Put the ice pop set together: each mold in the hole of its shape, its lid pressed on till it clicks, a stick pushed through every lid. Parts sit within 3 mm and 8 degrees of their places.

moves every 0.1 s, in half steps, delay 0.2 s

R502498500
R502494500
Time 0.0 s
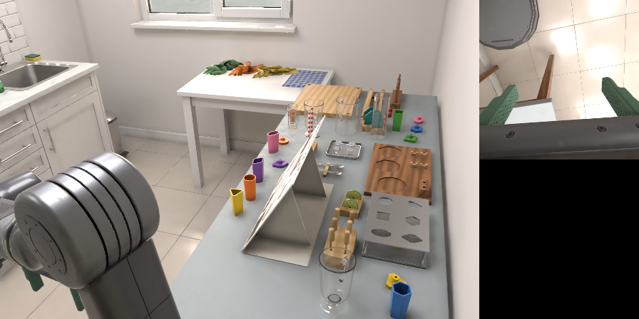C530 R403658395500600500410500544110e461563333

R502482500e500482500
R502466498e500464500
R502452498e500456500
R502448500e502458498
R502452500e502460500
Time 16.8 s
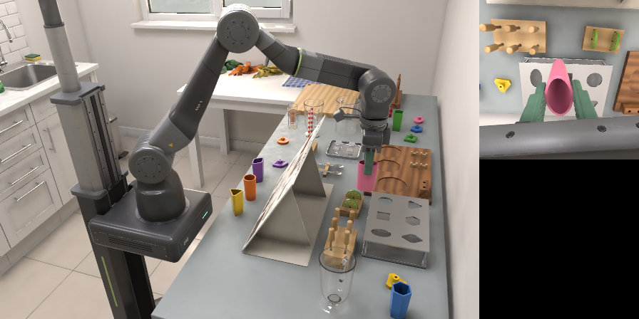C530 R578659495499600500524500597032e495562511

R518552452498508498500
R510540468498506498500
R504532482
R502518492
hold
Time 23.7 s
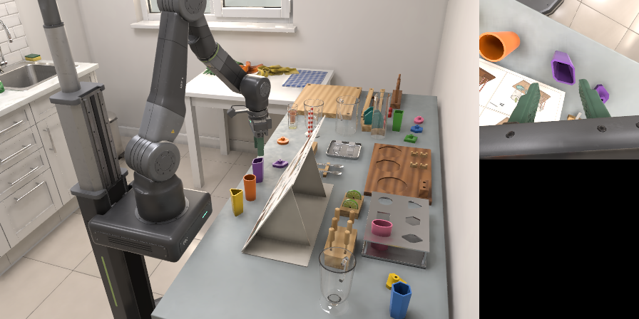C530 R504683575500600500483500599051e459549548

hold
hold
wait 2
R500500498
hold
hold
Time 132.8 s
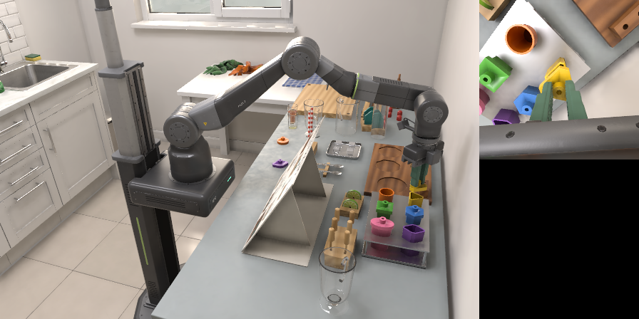C530 R617679508500600500587500549016e536591543

R498522500
R498516500
R498514500
R498514500
R498514500
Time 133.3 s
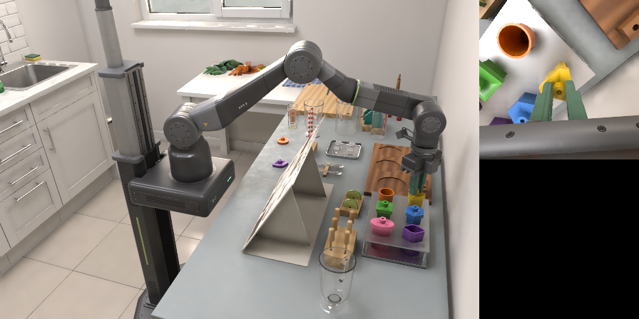C530 R617686508500600500587500550016e538594542

R496514500
R496520500502500500500
hold
hold
R496508500
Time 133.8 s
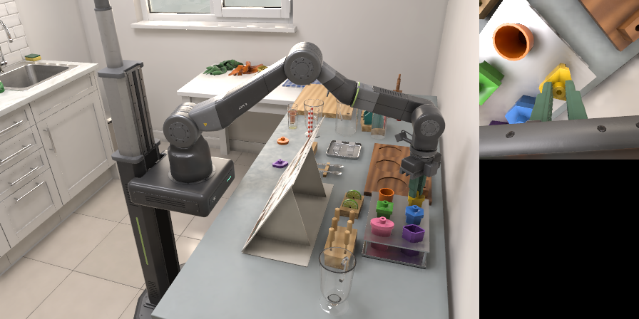C530 R617688508501600501587499550016e538595542

R496500500
hold
R496500500
hold
hold
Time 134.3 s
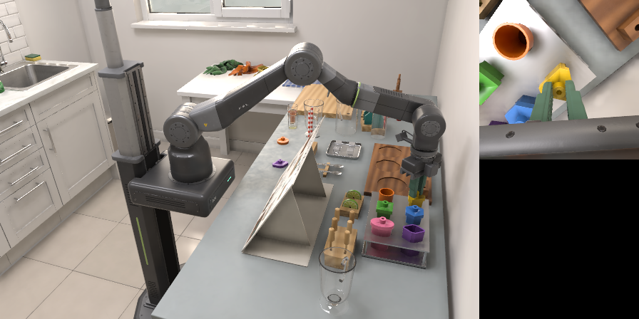C530 R617688508500600501587499550016e538594542

R496500500500500500515
hold
hold
hold
hold
hold
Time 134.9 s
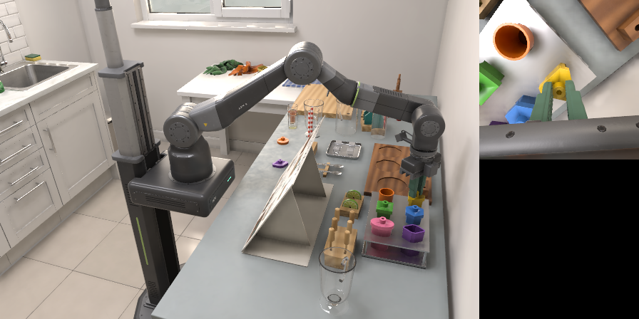C530 R617688508501600501587499550023e538594542

R498486502
R498468504498500500500
R496452520
R490448546500498500500
R484454572
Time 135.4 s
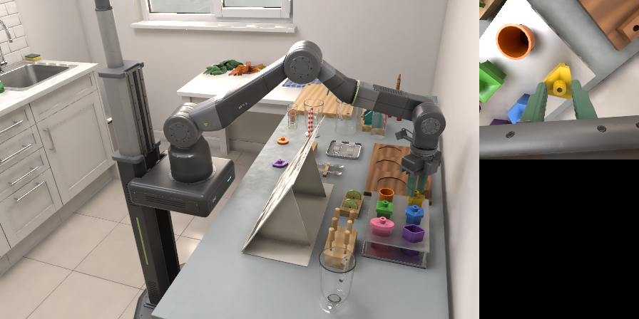C530 R617685508500600500587500550031e537593543

R478468590500498502500
R471476600500496502500
R467478600500496500500
R461476598
R457476596500498500500
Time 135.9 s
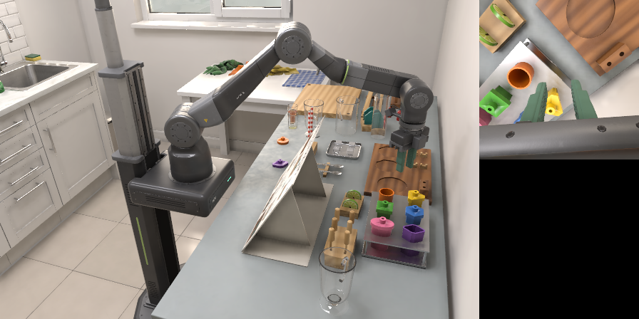C530 R612674531500600500585500552031e528578556

R453476594500496500500
R450476590502496500500
R444476586502496500500
R438476584500496500500
R432476580500496500500
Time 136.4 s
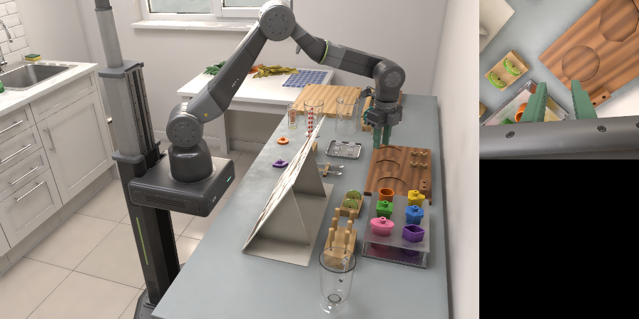C530 R599668556500600500584500554031e516565569

R428476576
R424476570502496502500
R420476566
R416488562500496500500
R412506558500496500500
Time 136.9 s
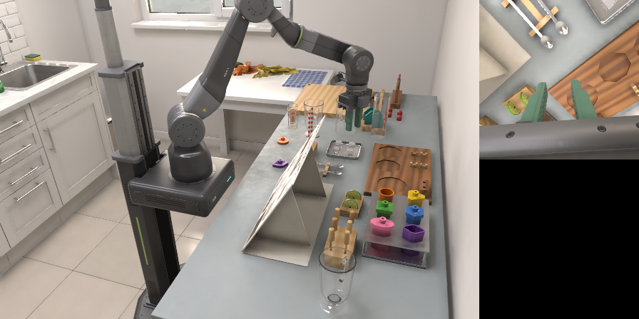C530 R580662577500600500582500557031e499554576

R412524550
R414538542502498500500
R414548538500496500500
R412550534500496500500
R414554530
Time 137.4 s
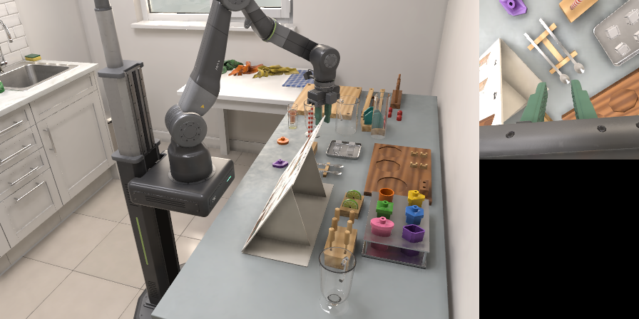C530 R557668592500600500580500559031e487548581

R416558524502498502500
R422566520
R430572516500498500500
R440570514500498500500
R450562510
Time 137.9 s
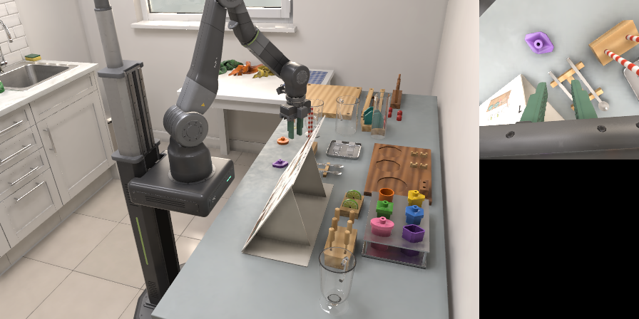C530 R535684599500600500579500561031e485549588

R464552504502498500500
R478540502
R488526500
hold
hold
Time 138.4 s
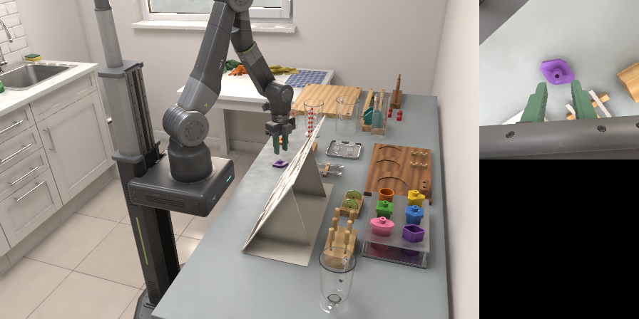C530 R525699601500600500578500563031e491555596

hold
hold
hold
R500500498
hold
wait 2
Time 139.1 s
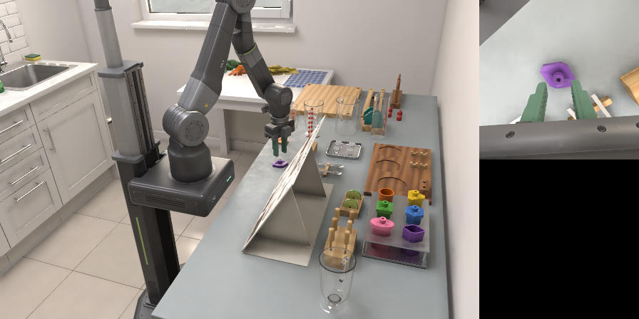C530 R525700601500600500578500563031e491555597

R498516498
R498532496
R500536498
R500532498
R498524498
R498514498
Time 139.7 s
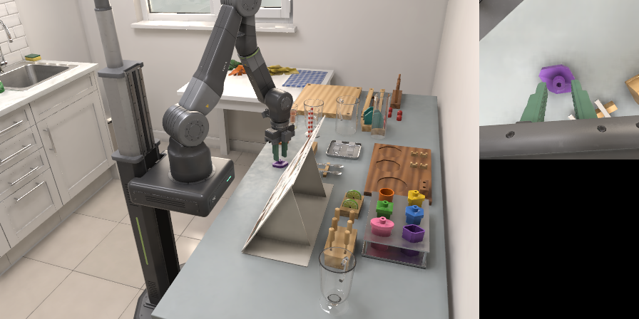C530 R525706601500600500578500563031e498560601

hold
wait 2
R498500498500500500469
hold
hold
R500498500
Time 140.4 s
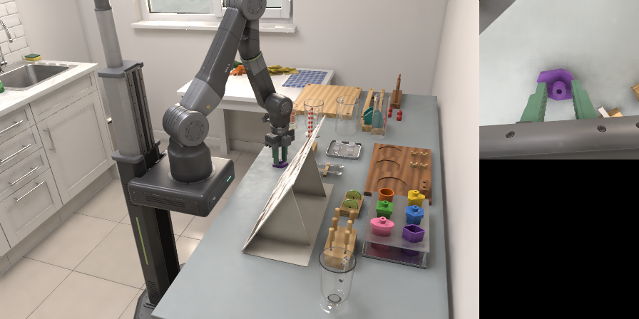C530 R525709601500600500578500563031e499562602

hold
hold
R500488498
R500466498
R510444496
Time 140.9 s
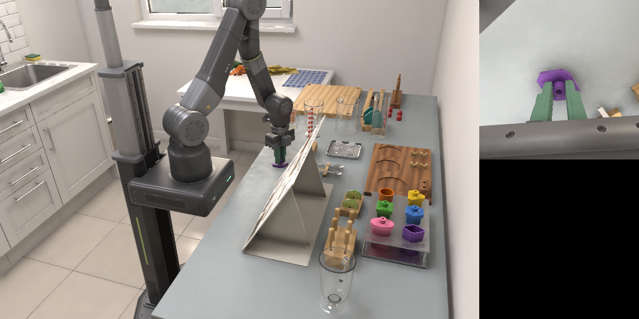C530 R525708601500600500578500563015e498561601

R526426494500502500500
R546416490500504500500
R562416486500504500500
R574422482498504500500
R582428480498506500500
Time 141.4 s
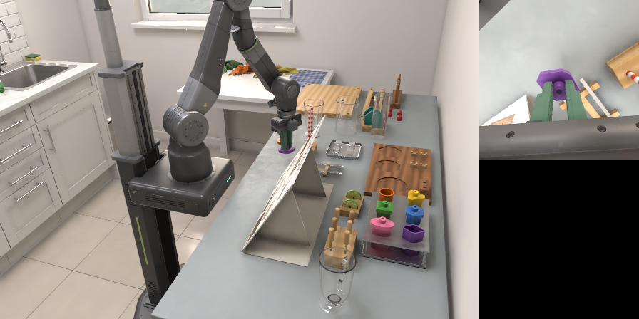C530 R535689599500600501579500561015e488551589

R590446474500508500500
R598470469500508500500
R604488465500508500500
R604494459500508498500
R600496453500508498500
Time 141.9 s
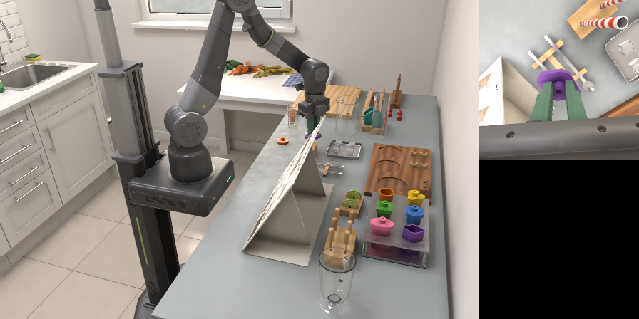C530 R560677592499600500583501555015e495553583

R596496447500510498500
R592496443498510500500
R588496434498510500500
R584496428500510498500
R578496420500510498500
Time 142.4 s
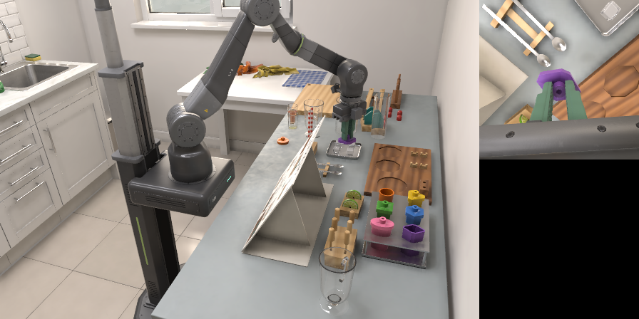C530 R587676577499600500588501548015e512563578

R568494414500510498500
R561494408500510498500
R553494402500512498500
R543496398500512500500
R533496394500510500500
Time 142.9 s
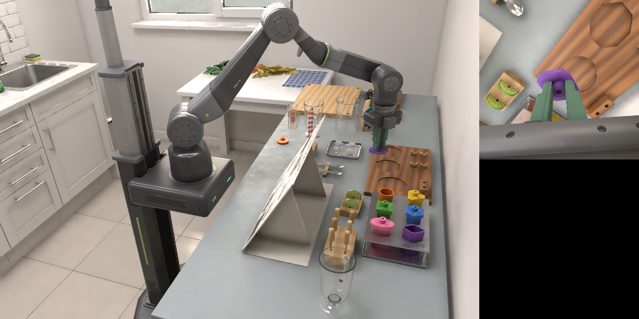C530 R606675554500600500592500539015e525573566

R525496390498510498500
R515496388498510498500
R507496390500510500500
R501496388500510500500
R495498388500508500500
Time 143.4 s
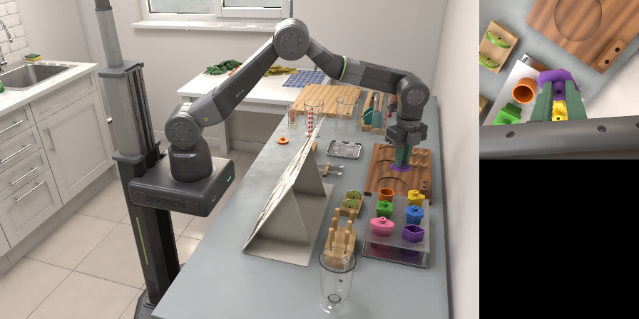C530 R613675527500600500595500530015e530580554

R487498388498508500500
R483498390498508498500
R477498392500508500500
R473500394500508500500
R473502402498508500500
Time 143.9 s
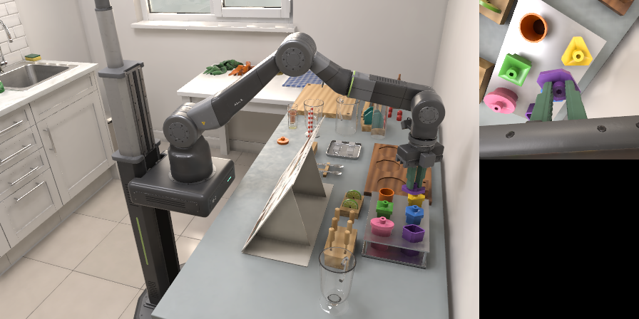C530 R610674493500600500598500522015e532588535

R474506418498506500500
R480512438500504500500
R484518458
R490514476
R494506492
